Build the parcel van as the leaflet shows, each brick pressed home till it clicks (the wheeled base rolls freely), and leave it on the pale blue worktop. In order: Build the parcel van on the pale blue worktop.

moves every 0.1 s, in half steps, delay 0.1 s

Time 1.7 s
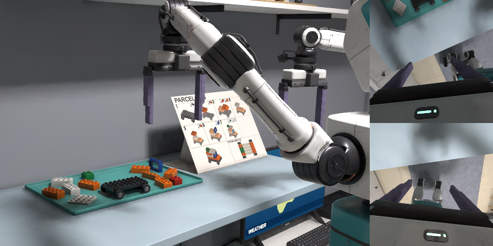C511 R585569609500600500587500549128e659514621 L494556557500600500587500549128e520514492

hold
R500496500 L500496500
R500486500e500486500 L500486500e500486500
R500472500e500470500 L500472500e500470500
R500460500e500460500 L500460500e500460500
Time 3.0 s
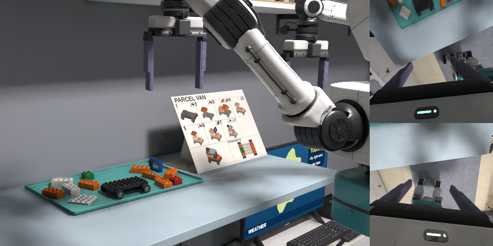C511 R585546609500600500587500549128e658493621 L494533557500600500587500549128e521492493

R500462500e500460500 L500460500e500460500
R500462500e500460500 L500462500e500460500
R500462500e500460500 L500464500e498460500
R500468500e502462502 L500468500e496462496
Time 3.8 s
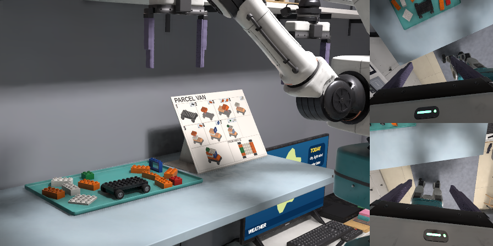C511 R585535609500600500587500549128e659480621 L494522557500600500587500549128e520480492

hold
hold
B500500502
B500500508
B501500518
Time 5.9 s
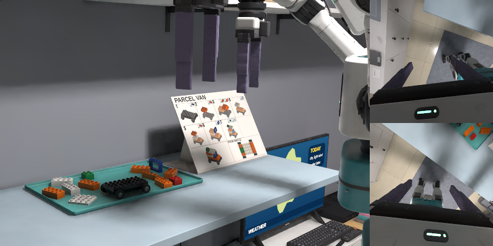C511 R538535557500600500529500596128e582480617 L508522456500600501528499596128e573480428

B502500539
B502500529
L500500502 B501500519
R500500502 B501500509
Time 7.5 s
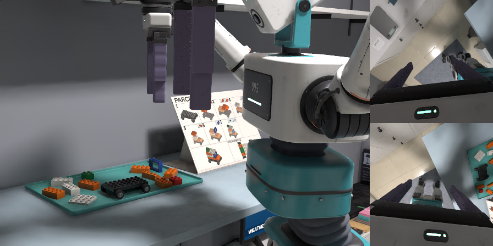C511 R479535511500600500479500598128e490480584 L501522408500600500479500598128e572480414

B532501533
B520500521
R504498502 L504498502
R504498504 L502498504
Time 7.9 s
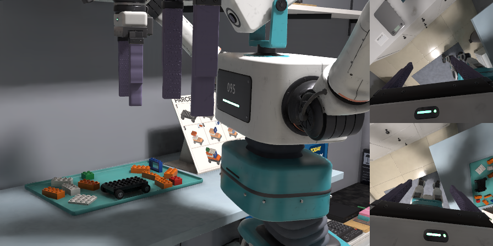C511 R471535502500600500472500596128e477480576 L501522401500600500472500596128e571480412

hold
hold
hold
hold
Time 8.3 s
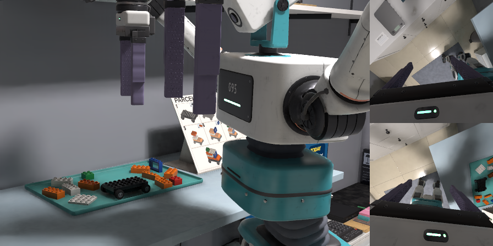C511 R472535503500600500473500596128e477480577 L501522402500600500473500596128e571480412

hold
hold
hold
hold
R498504502500498500500
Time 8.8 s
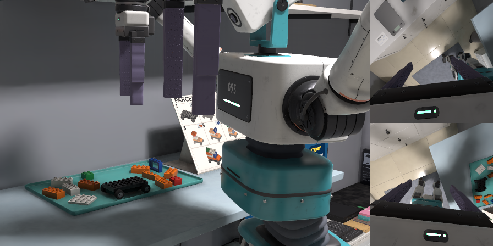C511 R472535503500600500473500596128e477480577 L501522402500600500472500596128e571480412

R494512508500496498500
R487526516502492498500e475526513
R481540523502488498500e463542519
R475554529502484496500e457554526
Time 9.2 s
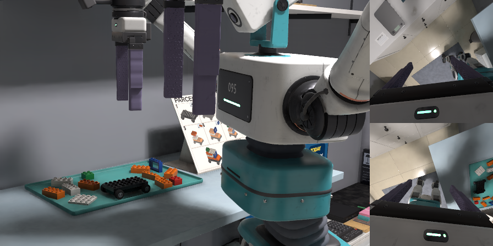C511 R470540506501600501467499594128e472485579 L501522402500600500472500596128e571480412

R473564535500480496500e453566532
R470572541500478496500e453578538
R470578547500478496500e456588542
R472584549500478498500e462594547
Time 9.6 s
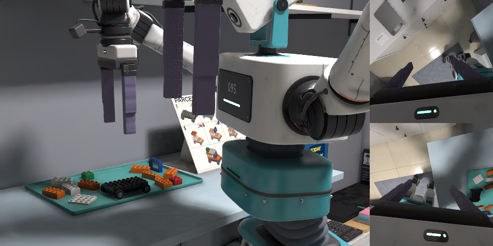C511 R463556515504600501452501588128e462502588 L501522402500600500472500596128e571480412

R474586549498480500500e470596549
R478584549498482502500e480596551
R482580551498484502500e490592548
R484572547498486504500e498584546
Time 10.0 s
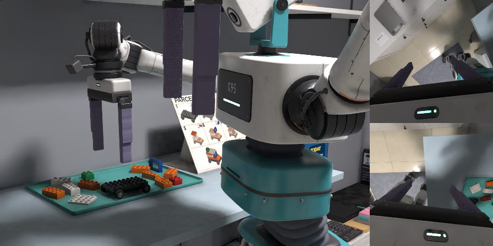C511 R458574526504600500440502580128e457523599 L501522402500600500472500596128e571480412

R488564544500490504500e504572544
R492554540500492504500e507554538
R495540532502494504500e509542528
R497526524502496502500e507530520
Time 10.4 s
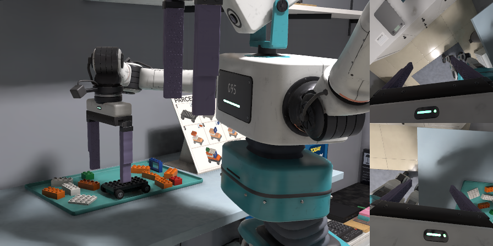C511 R456586534500600500435500576128e459536607 L501522402500600500472500596128e571480412

R499516514e505520514
Re502506506
hold
hold
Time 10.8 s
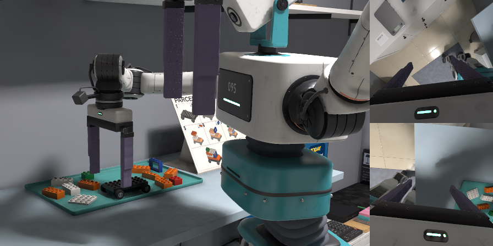C511 R456588536500600500434500575128e459538609 L501522402500600500472500596128e571480412

hold
R501502526500500500460e511484530
R500504556500500500460e524480561
R499506586500500500460
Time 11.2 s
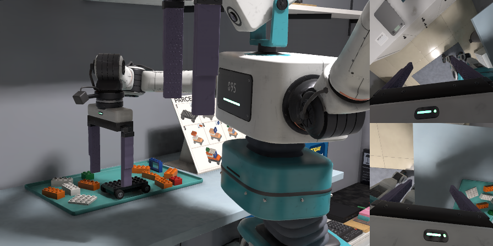C511 R456589542500600500434500575120e462535615 L501522402500600500473500596128e571479412

R500508604500500500464
R500508614
R500508618
R499508620
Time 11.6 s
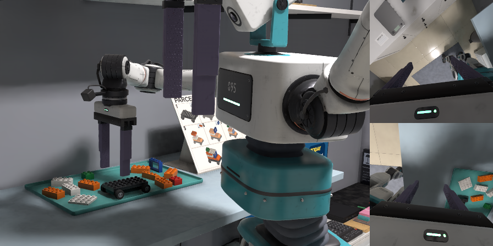C511 R455590566500600499434500575084e476536637 L501522402500600500472500596128e571479412

R499508620
R500508618
R500508618
R500508618
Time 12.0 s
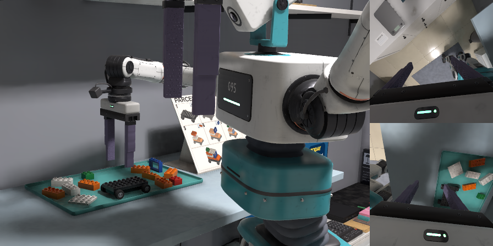C511 R455592592500600499434500575084e498534653 L501522402500600500472500596128e571479412

R500508618
R500514614
R500524604502498502500e571490519
R499536570
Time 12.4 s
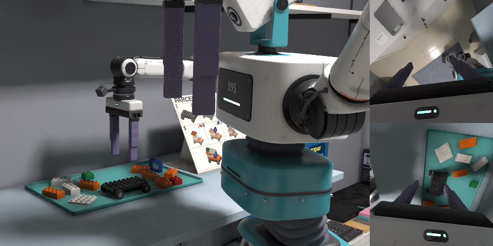C511 R455596617500600500434500575084e516531660 L501522402500600500472500596128e571480412

R499542534
R500528512
R500510502
hold
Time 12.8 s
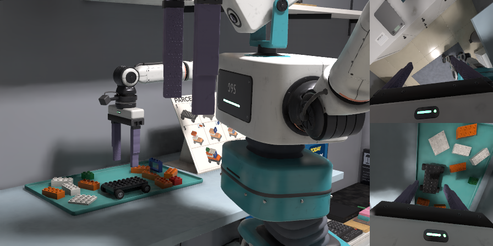C511 R455602621499600500434500575084e519530661 L501522402500600500472500596128e571480412

hold
hold
R500524500500502500500
R500548500
R502564500500502498500
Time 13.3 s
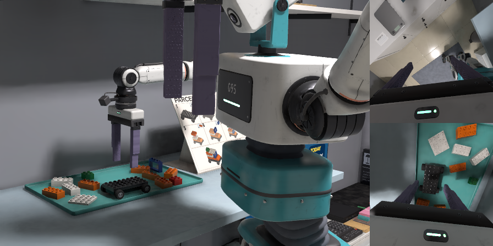C511 R455605621499600500434499575084e518530660 L501522402500600500472500596128e571480412

R500566500
R500562500
R502550500
R502528500
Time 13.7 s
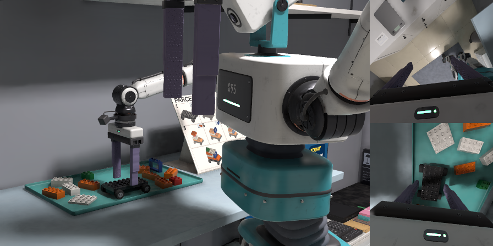C511 R455619621500600500435500576084e515531660 L501522402500600500472500596128e571480412

R500508500
hold
R500500500500500500460
R500500500500500500460
R500500500500500500460
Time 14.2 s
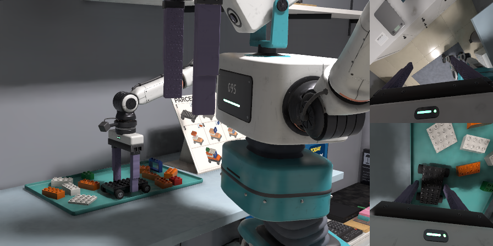C511 R455621621500600500435500576084e515531660 L501522402500600500472500596128e571480412

hold
R500500500500500500460
R500500500500500500490
R500500500500500500490
R500500500500500500490
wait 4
R500476500
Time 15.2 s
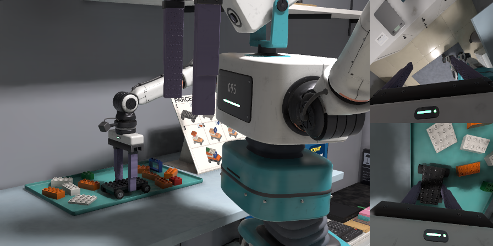C511 R455621621500600500435500576063e515531660 L501522402500600500472500596128e571480412

R500448498
R499422486
R497414470
R496440436500498500500
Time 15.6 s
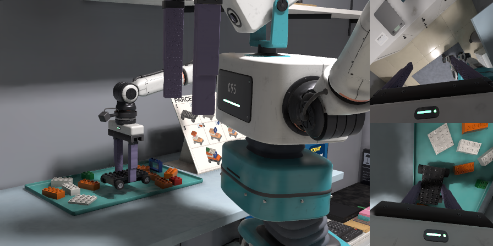C511 R455608619499600500435499576063e516531660 L501522402500600500472500596128e571480412

R494476402
R492496386500496498500
R492500386498494498500e407524466
R492500386498494500500e410520457
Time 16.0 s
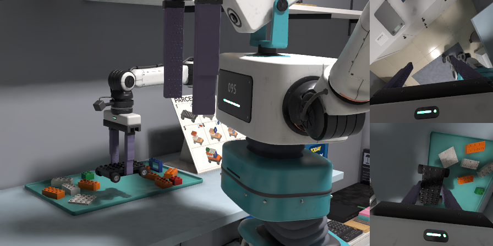C511 R454603598500600501433500574063e499536654 L501522402500600500472500596128e571480412

R492500386e408518446
R494504386500496500500
R494512394498494500500
R497548430498496500500
